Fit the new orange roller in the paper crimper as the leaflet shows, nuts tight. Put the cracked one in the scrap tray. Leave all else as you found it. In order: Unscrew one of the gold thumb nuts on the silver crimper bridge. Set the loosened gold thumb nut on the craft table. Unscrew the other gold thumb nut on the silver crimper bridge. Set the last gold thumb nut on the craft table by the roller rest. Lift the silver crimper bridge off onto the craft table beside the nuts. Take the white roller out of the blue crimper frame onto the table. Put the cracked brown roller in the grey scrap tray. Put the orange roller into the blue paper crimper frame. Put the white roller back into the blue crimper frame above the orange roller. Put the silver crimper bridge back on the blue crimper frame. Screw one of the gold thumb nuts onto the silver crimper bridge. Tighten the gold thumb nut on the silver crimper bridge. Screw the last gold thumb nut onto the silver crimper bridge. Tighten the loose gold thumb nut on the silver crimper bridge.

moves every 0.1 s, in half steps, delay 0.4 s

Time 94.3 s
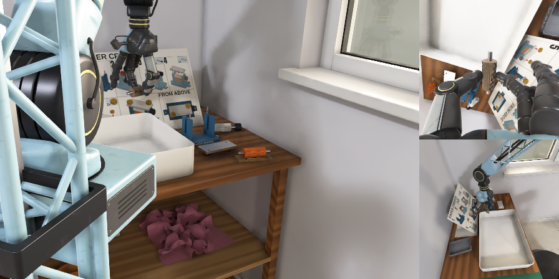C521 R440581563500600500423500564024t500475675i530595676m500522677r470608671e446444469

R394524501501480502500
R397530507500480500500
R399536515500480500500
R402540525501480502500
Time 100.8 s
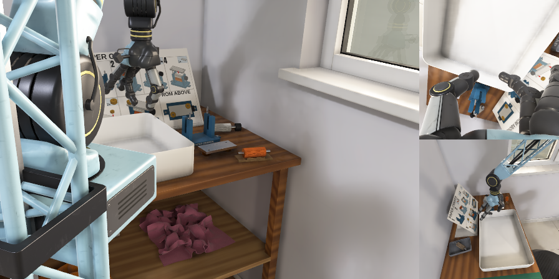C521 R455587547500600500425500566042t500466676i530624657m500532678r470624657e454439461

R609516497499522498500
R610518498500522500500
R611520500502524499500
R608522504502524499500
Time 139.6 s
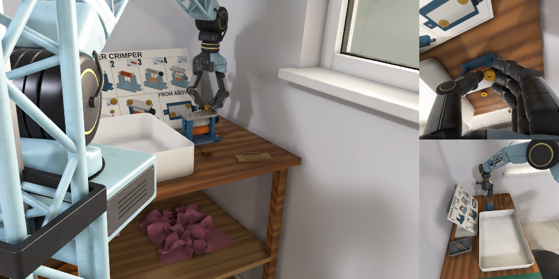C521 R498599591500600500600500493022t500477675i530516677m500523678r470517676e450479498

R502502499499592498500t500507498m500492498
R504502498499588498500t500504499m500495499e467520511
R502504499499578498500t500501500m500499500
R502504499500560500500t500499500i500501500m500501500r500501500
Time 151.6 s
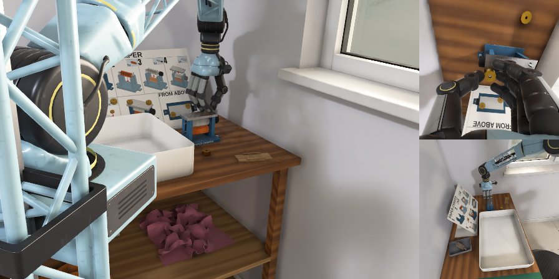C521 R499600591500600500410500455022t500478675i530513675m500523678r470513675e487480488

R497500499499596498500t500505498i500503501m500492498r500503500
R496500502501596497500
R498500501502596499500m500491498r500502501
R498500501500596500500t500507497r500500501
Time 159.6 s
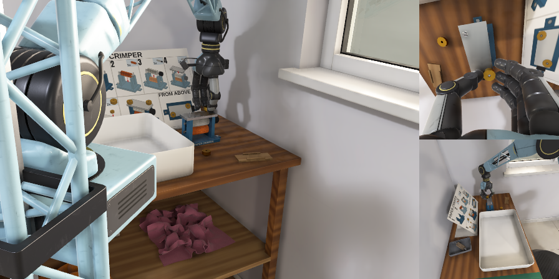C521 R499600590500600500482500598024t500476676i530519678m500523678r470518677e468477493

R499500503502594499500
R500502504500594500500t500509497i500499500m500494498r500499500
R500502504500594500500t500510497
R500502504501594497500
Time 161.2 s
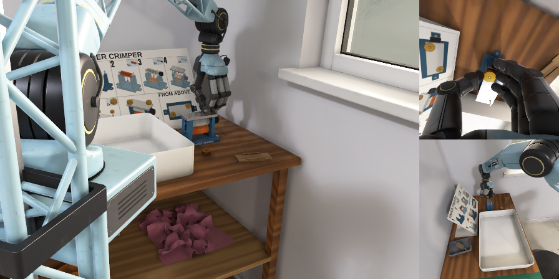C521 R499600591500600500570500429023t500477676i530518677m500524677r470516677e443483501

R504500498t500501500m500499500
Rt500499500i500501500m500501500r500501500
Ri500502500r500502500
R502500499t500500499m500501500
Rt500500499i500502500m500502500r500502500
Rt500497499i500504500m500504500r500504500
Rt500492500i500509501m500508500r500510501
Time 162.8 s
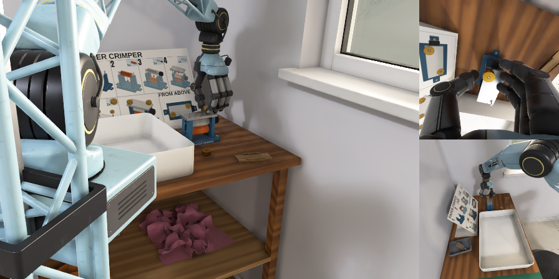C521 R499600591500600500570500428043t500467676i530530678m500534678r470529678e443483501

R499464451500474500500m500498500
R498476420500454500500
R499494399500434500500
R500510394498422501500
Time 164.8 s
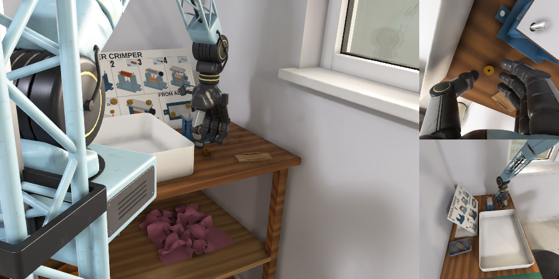C521 R498616551500600500551500586042t500466676i530531678m500532678r470531678e464460482

R504522498i500499500m500499500r500499500
R504532498t500501500
R502532499t500501500
R499526498t500504499i500498500m500498500r500498500
R500516500t500503500i500497500
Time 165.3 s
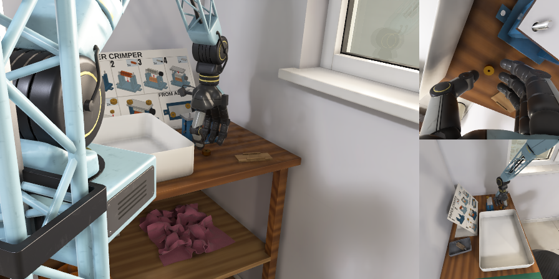C521 R499618551500600500552500586040t500467676i530530678m500531678r470530678e464462483

R500508500t500505500i500494500m500494500r500494500
Rm500492500r500492500
Rt500504500i500495500m500496500r500496500
Rt500504500i500495500m500496500r500496500
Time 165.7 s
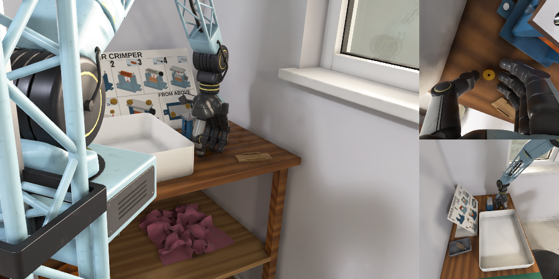C521 R499623551500600500552500586037t500470675i530529678m500529678r470529678e465465485

Rt500504500i500496500m500496500r500497500
Rt500499500i500501500m500501500r500501500
R500498500t500502500i500500499m500499500r500501500
R500486500t500505498i500499499m500498499r500499499
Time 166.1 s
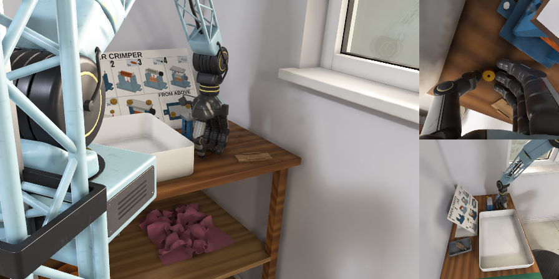C521 R499624551500600500552500586027t500474675i530523678m500524678r470523678e465465485

R500472500t500506498m500497499
R500458500i500497500m500496499r500497500
R500452500500498500500i500498500m500495499r500498500
R500448500500488500500
R500446500500474500500t500504499i500499500m500494498r500499500
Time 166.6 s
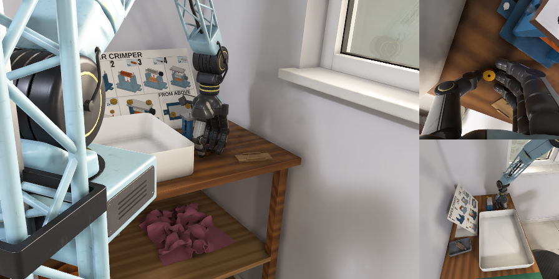C521 R499622551500600500552500586025t500476675i530521677m500524678r470522677e465463484

R497448504498452501500
R495448507498428501500
R494450510498412501500r500499500
R493450513500406500500
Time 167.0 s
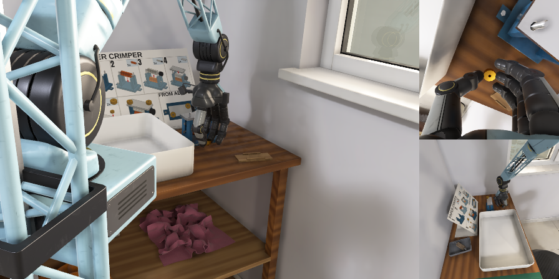C521 R499612551500600501546499589024t500476675i530519677m500524678r470520677e464457479

R489454517501404502500
R484456522501404502500
R480460526498404501500
R477468533498404501500
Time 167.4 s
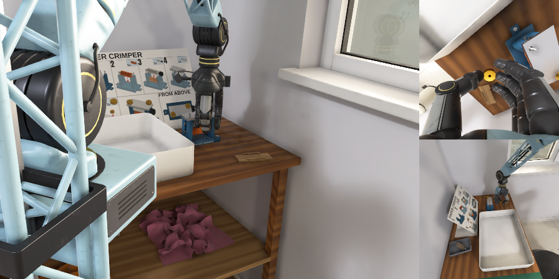C521 R498601553500600500494500600024t500477675i530519677m500524678r470519677e469452472

R474478536500404500500
R473484539500404500500
R469490539500404500500
R471498543501404502500
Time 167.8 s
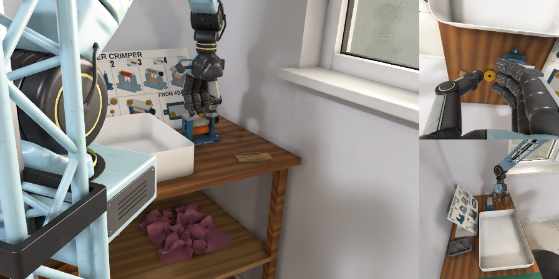C521 R494592558500600500431500572024t500477675i530519677m500524678r470519677e475452469

R473504539501404502500
R473506535500404500500
R477506530500408500500
R484506522500414500500
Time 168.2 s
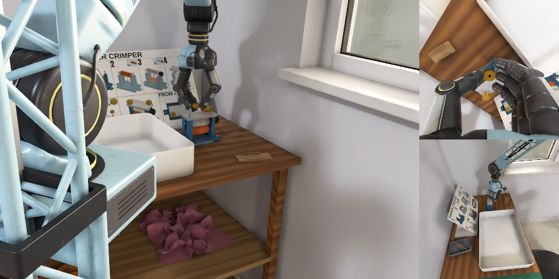C521 R488590566500600500400500510024t500477675i530519677m500524678r470519677e481456471

R491504514501436502500
R493504508501460502500
R496502505500482500500
R500500500500494500500
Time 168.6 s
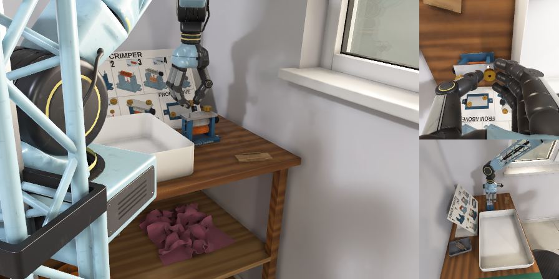C521 R483591573500600500417500444024t500477675i530519677m500524678r470519677e487463474

hold
hold
R500500500
hold
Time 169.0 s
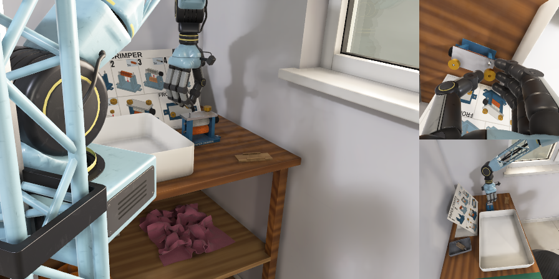C521 R482592575500600500435500424024t500477675i530519677m500524678r470519677e489465475

hold
hold
R506502494
R512508489m500493498
R514514488
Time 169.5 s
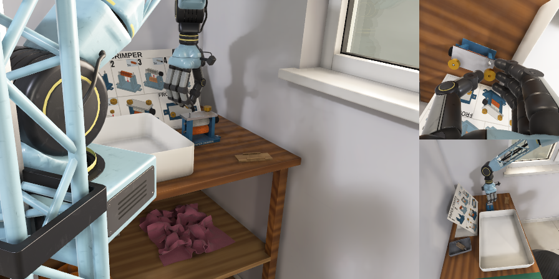C521 R482592574500600500434500424024t500477675i530519677m500524678r470519677e489464475

R510520493
R504526498
R502526499
R500522500
R499516498
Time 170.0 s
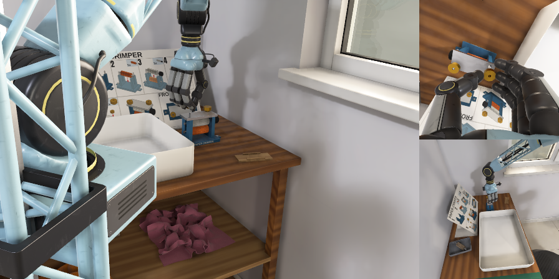C521 R484594573500600500434500425024t500477675i530519677m500524678r470519677e490465474

hold
R500502500
hold
hold
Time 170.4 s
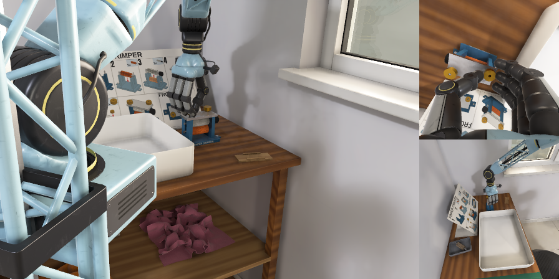C521 R484599572500600500434500425024t500477675i530519677m500524678r470519677e491467476

R500500500502528499500t500509497i500497499m500491497r500497499
R500500500502560499500t500515495i500494498m500488496r500494498
R500500500500582500500t500516495i500494498m500487496r500494498
R500500500500594500500t500515495
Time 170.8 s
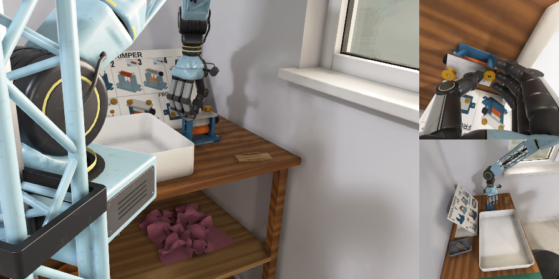C521 R484599572500600500434500425024t500476675i530519677m500523678r470519677e491467476

R499500498500600500500t500513496
R499500498500600500500t500510497i500500501m500488497r500501501
R499500498499600498500t500508497i500502501m500489497r500502501
R497500499499600498500t500507498m500490498r500503501
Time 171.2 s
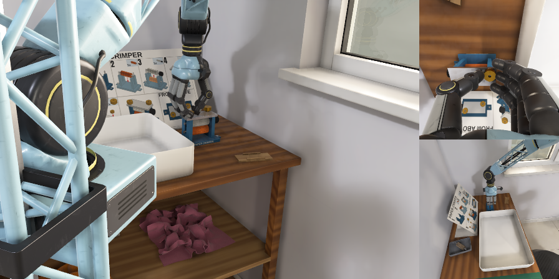C521 R485599573500600500405500469022t500479675i530513675m500524678r470513675e485465477

R498502501500600500500t500504499i500503501m500491498r500503501
R500502500500600500500t500504499i500503501m500492498r500503501
R500502500499600498500t500504499m500493498
R500502500499600498500t500503499
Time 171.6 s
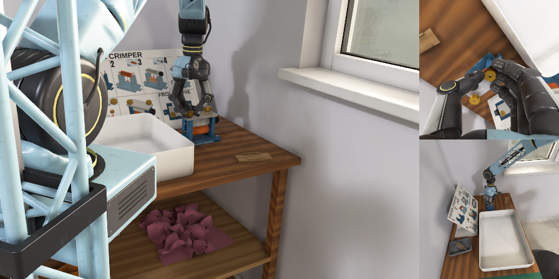C521 R485599572500600500409500541023t500478675i530514676m500524678r470514676e476462479

R500502500500600500500i500501500r500501500
R500502500500600500500
R500502500499600498500t500506498m500492498
R500502500499598498500t500507498i500499500r500499500
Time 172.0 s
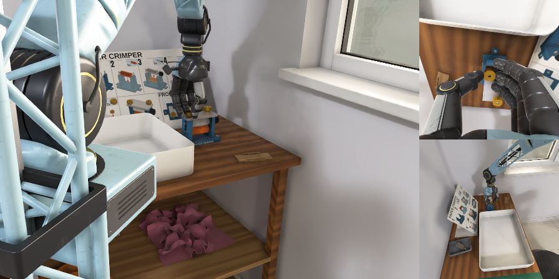C521 R484599572500600500460500591023t500476676i530516677m500523678r470517677e467461481

R500502500499598498500e448504514
R500502500500600500500t500508498
R500504500500600500500i500499500m500491498r500499500
R502504499499600498500t500507498m500492498
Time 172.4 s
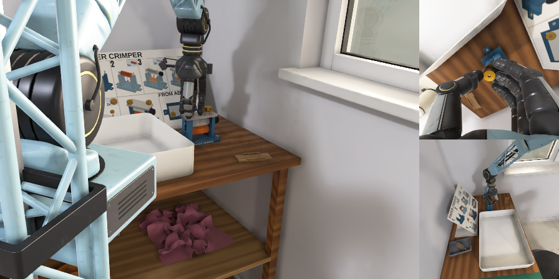C521 R485599572500600500531500595023t500476676i530517677m500523678r470517677e458461484

R501504502499600498500t500506498
R501504502499600498500t500505498i500501500m500493498r500501500
R502504499499600498500t500504499m500494498
R502504499499600498500r500502500
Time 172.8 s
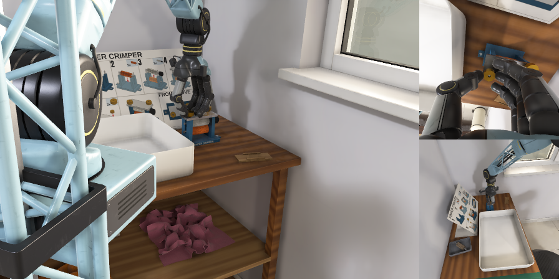C521 R484599572499600500586501550023t500476676i530516677m500523678r470516677e448462486

R503504501499600498500t500506498m500493498r500501500
R503504501499600498500t500507498i500499500m500492498r500499500
R502504499499598498500t500508498
R502504499499596498500m500492498
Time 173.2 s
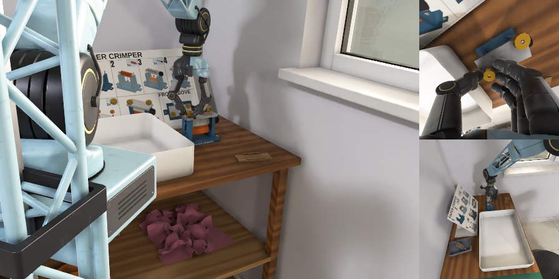C521 R484599572500600500598500480024t500476676i530516677m500523678r470517677e439464489

R503504501499590498500t500504499m500495499
R503504501499578498500t500499500i500501500m500499500r500501500
R504504498500556500500m500500499r500502500
R504504498500528500500t500498500i500502500m500500499
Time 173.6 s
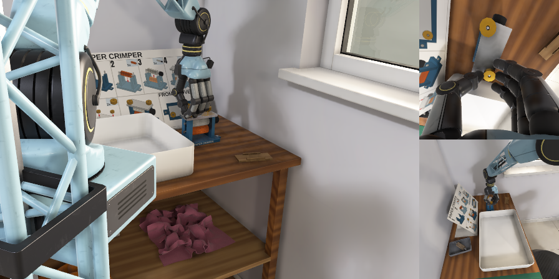C521 R484599573500600500560500420023t500477676i530516677m500523678r470516677e431468491

R502504499500494500500i500502500m500501500r500502500
R500502500500458500500t500498500i500503500r500502500e508496498
R500500500500430500500t500494500i500506500m500505500r500506500
R499500498500414500500t500493500i500509501r500509501
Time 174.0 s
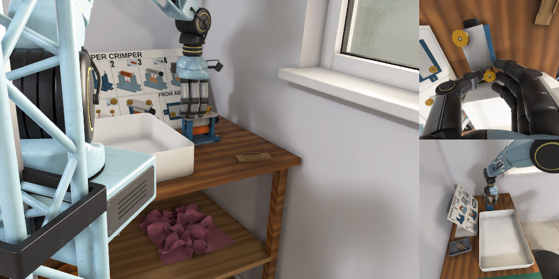C521 R485600573500600500522500403026t500475676i530517677m500524678r470518677e426470493

R499500498500406500500t500493500i500508501m500503500
R500500500501402502500t500494500r500505501
R500500500501402502500
R502500499500400500500t500499500i500502500
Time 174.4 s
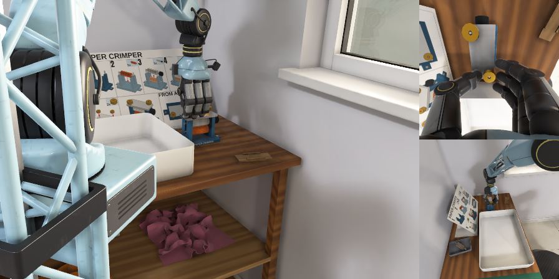C521 R485600573500600500562500421034t500471676i530523677m500528678r470523677e430468491

R500498500500400500500t500499500r500501500
R500498500500400500500t500501500i500501500m500499500
R500500500501400502500t500505499i500498500m500497499r500498499
R500500500499402503500t500510498i500495499m500494499r500495499
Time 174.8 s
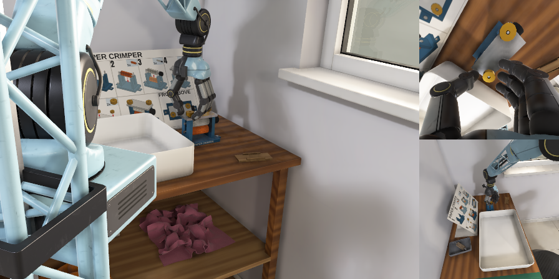C521 R485600572500600500598500482040t500466676i530528678m500529678r470528678e439464489

R500498500498402501500t500513496i500493498m500493498r500493498
R502498499500400500500t500499501i500502501m500502501r500502501
R501500497501400502500m500505501
R502500499501402502500t500494502i500505501
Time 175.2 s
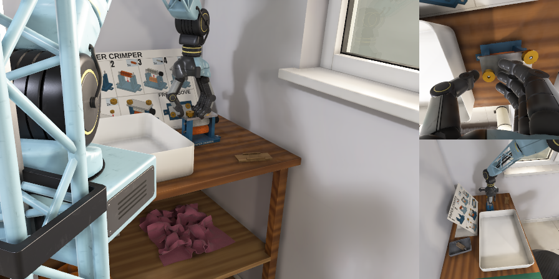C521 R485600573500600500585500552033t500470675i530527678m500526678r470526677e448462486

R500500500500402500500t500497501
R498498501500400500500t500499500r500501500
R500498500498400501500
R502500499499400503500
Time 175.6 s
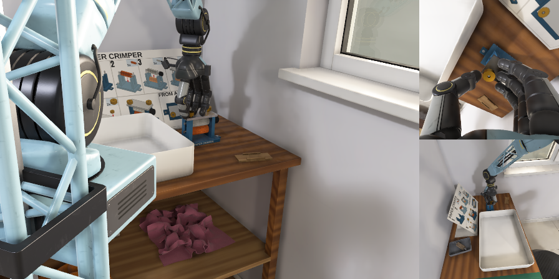C521 R485600572500600500529500596035t500470676i530528678m500528678r470527678e457461484

R500500500501400502500
R500500500500402500500
R500500500500402500500
R500500500498400501500
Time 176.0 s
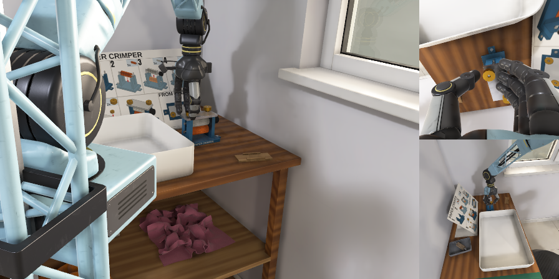C521 R484600572500600500457500590036t500469676i530529678m500528678r470528678e467461482

R501500497498400501500
R500500500501402502500
R500500500501402502500
R502500499500400500500
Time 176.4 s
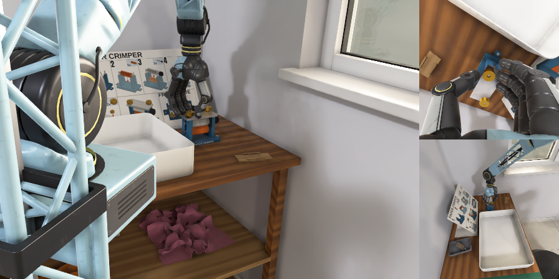C521 R484600572500600500408500539036t500469676i530529678m500529678r470528678e476462479

R500500500500402500500t500502500i500499500m500498500r500498500
R498500501500412500500t500505500i500496500m500495500r500495500
R500500500500428500500m500495500r500495500
R499500498500458500500t500505500i500496500m500495500r500495500
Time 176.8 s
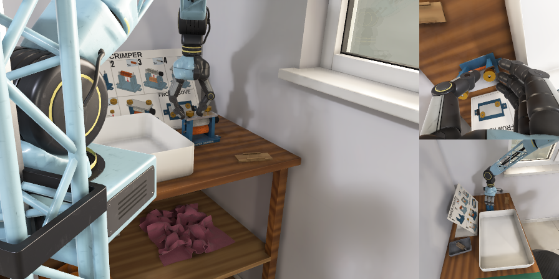C521 R484600572500600500405500467036t500469676i530529678m500529678r470528678e485465477

Rt500505500i500496500m500495500r500495500
R500500500500498500500t500504500i500496500m500499500r500497500
Rt500504499i500499500m500497499r500498499
Rt500513495i500495498m500492497r500494498
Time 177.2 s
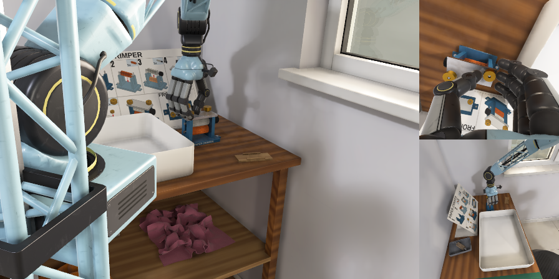C521 R484600572500600500434500425027t500474676i530525678m500524678r470523678e491467476

R500500500501506502500t500520491i500491496m500487495r500490496
R500500500501530502500t500517493i500493497m500488496r500493497
R499498498500558500500i500495499m500487496r500495499
R496498497499580498500t500514495i500499500r500499500
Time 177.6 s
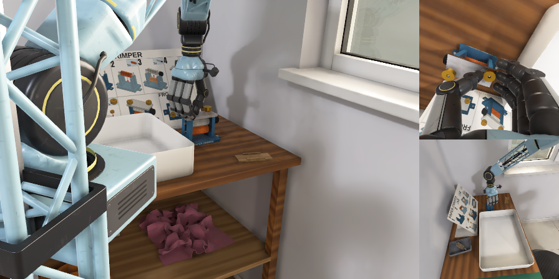C521 R484600572500600500435500424024t500476676i530521677m500523678r470519677e491467476

R497498499500594500500t500513496i500500501
R497498499500600500500t500512496i500501501m500487497r500501501
R497498499500602500500t500511496i500502501m500488497r500502501
R496500502499602498500t500509497m500490498
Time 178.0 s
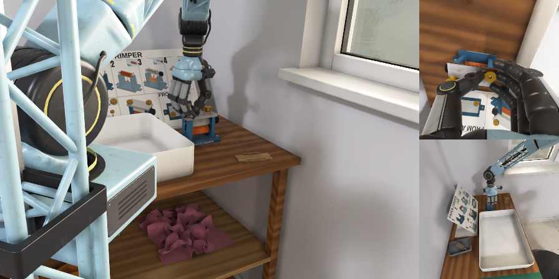C521 R485600572500600500412500452022t500479675i530514675m500524678r470512675e487466477

R498500501499602498500t500507498i500503501m500491498r500503501
R498500501502602499500t500506498i500503501m500492498r500503501
R498500501502602499500t500505498i500503501r500503501
R499500503499602498500e447494515
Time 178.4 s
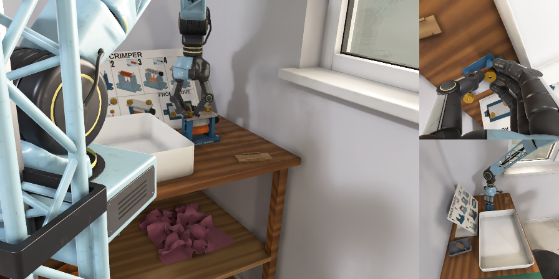C521 R485600572500600500403500523023t500478675i530515676m500524679r470513676e479463479

R499500503499602498500t500505498
R499500503499602498500t500507498m500492498
R501500502500602500500t500509497i500499500m500492498r500499500
R501502502502602499500t500510496m500491497
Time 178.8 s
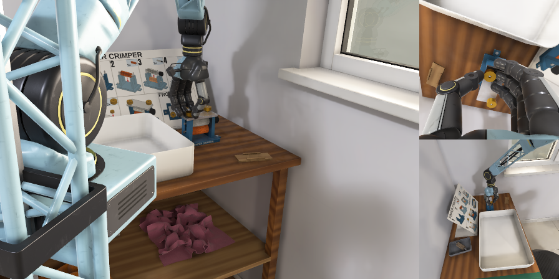C521 R484600572500600500443500582023t500477675i530518677m500524679r470516677e469461481

R503500501501600497500t500510497
R501500502499600498500
R504500503500602500500
R503500501500602500500m500492498
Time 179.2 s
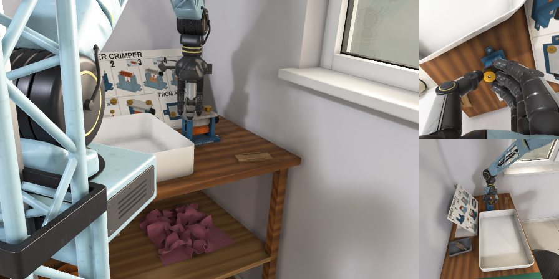C521 R484600572499600500513500599023t500477675i530518677m500523678r470516677e460461483

R503502501499600498500
R503502501499600498500t500509497
R504502500499602498500t500508498i500501500r500501500
R504502500499602498500t500507498m500493498
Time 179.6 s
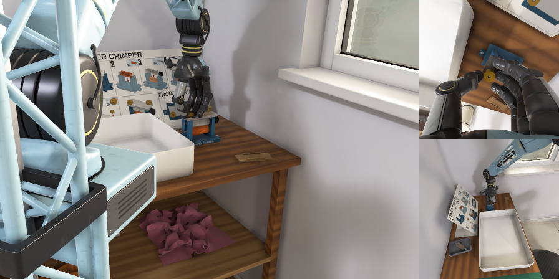C521 R484600572499600500576501565023t500477676i530518677m500523678r470515677e451462486

R504502500499602498500
R504502498499602498500
R504502498499600498500e450520513
R504502498499598498500
